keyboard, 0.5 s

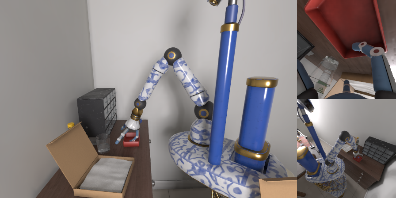R -135 473 867, -34 94 -1, 49 16 -86, 142, tips 0 -109 129, 20 11 147, -96 55 128. Camera 512, 0 23 97, 100 0 0

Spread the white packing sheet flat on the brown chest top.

> d2 f1 s40
